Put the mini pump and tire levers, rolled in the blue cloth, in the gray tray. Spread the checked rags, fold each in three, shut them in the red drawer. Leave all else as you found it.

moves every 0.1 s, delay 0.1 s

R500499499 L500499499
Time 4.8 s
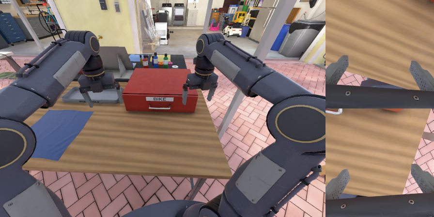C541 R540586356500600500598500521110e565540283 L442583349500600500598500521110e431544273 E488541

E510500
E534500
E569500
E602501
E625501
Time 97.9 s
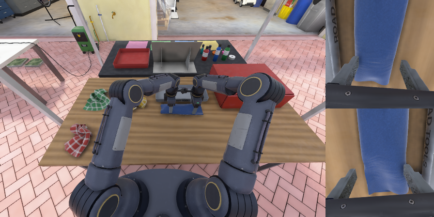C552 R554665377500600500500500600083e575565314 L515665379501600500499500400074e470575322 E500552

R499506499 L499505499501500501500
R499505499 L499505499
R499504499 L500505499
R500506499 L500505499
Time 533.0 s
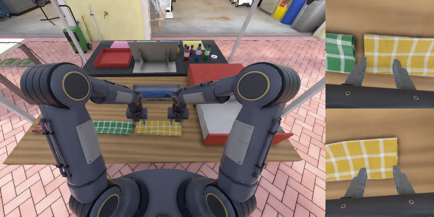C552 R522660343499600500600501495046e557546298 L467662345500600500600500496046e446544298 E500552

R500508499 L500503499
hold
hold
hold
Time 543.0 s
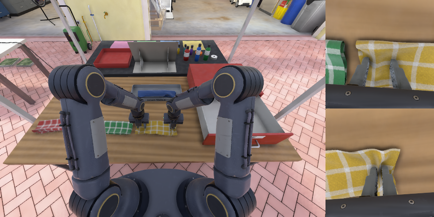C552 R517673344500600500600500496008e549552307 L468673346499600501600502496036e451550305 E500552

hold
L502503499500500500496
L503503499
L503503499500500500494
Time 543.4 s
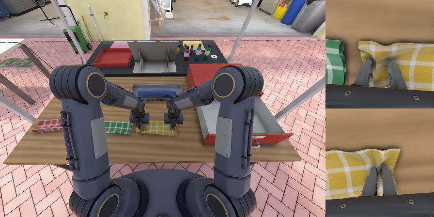C552 R517673344500600500600500496008e549552307 L468673346498600501600502496027e451550305 E500552

hold
L502503498500500500495
hold
L502503498499500500495
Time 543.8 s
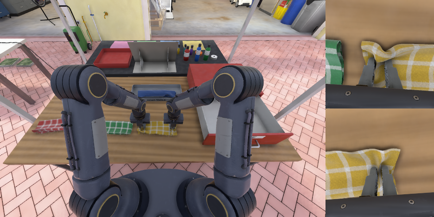C552 R517673344500600500600500496008e549552307 L469673346498600501600502496017e452550305 E500552

L503504498
L502503499500500500495
L503503499
R500503498 L502504499500500500497
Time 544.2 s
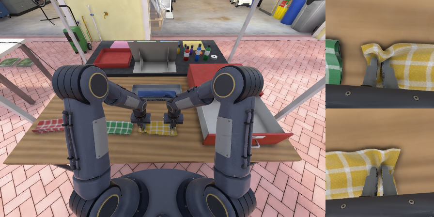C552 R517673344500600500600500496008e549552307 L470673346498600500600502496009e453550305 E500552

L502503499
L502503498
hold
L502503499
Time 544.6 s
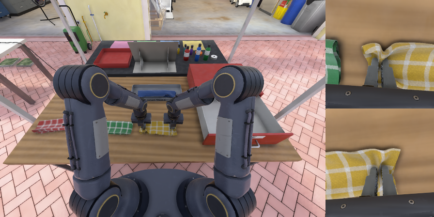C552 R517673344500600500600500496008e549552307 L471673345498600500600502496005e453550305 E500552

L502503499500500499490
hold
hold
hold
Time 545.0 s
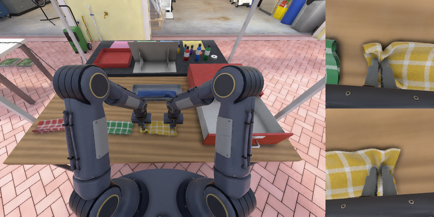C552 R517673344500600500600500496008e549552307 L471673346498600501600502496005e453550305 E500552

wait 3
R500501498 L501502499
R501499498 L500499498
R501495498 L500495498
R501491498 L500490499499499499500
R501487498 L500485499
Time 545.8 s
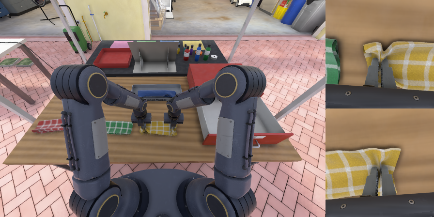C552 R517672344500600500600500496006e549552306 L471672345499600500600501496004e453549304 E500552

R501484498 L499482500500500499500
R501481499 L500480500
R500479500 L500478500
R501476501 L500475500
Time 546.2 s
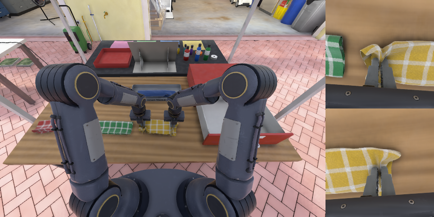C552 R517665343499600500600501496005e551549303 L471665345500600500600500497004e450546300 E500552

R501473500 L499473500
R501470500 L499470501
R500467501 L499468502
R501465502 L500465502
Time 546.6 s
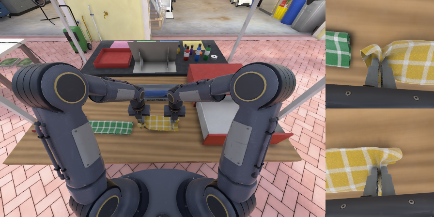C552 R517653344499600500600501496005e555545297 L471653346500600500600500497004e447542294 E500552

R501462502 L500462502
R500459503 L500459502
R500458503 L499459502
R501465502 L499465502
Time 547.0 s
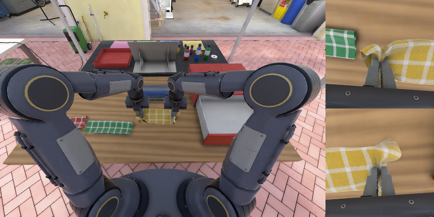C552 R517637345499600500600501496005e558541291 L471638347500600500600500497004e444539287 E500552

R501475501 L500474501
R501488500 L500488500
L500496500
R500499499
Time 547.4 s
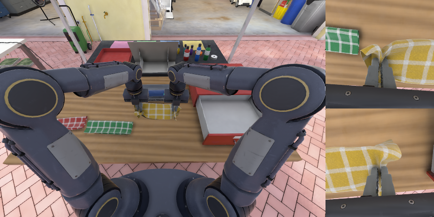C552 R517628346499600500600501496005e559539287 L471629348500600500600500497004e442537283 E500552

hold
hold
hold
hold
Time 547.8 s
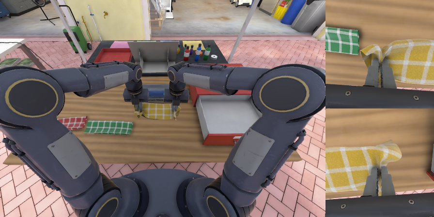C552 R517628346499600500600501496005e559539287 L471629348500600500600500497004e442537283 E500552

hold
hold
hold
hold
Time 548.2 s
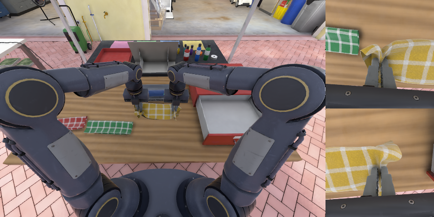C552 R517628346499600500600501496005e559539287 L471629348500600500600500497004e442537283 E500552

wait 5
B500499500
B500494500
B500486500
B500476500
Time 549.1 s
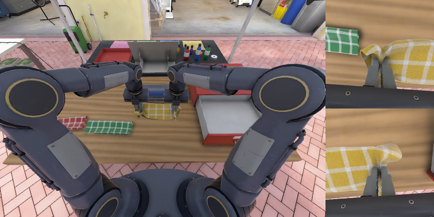C552 R517628346500600500600500496005e560539287 L471629348500600500600500497004e442537283 E500552

B500467500
B501459500
B501452500
B501444500
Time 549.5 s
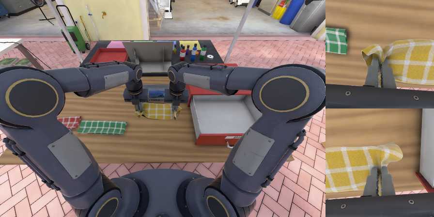C552 R517628346500600500600500496005e560539287 L471629348500600500600500497004e442537283 E500552

B500438500
B500433500
B501429500
B501426499
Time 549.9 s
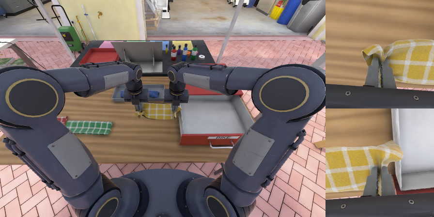C552 R517628346500600500600500496005e560539287 L471629348500600500600500497004e442537283 E500552

B501425499
B500426500
B501428500
B501430500
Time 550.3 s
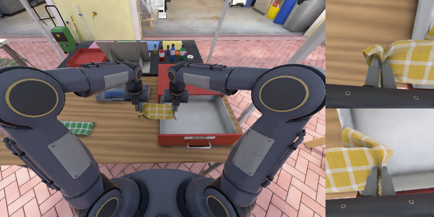C552 R517628346499600500600501496005e559539287 L471629348500600500600500497004e442537283 E500552

B501433500
B500439500
B500444500
B500449500
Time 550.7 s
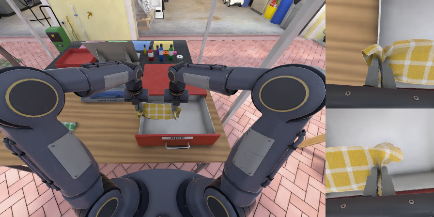C552 R517629346499600500600501496005e559539287 L471629348500600500600500497004e441537283 E500552

B501456500
B501465500
B500474500
B500484500
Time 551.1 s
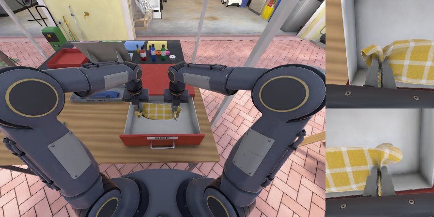C552 R517628346499600500600501496005e559539287 L471629348500600500600500497004e441537283 E500552

B500493500
hold
hold
hold
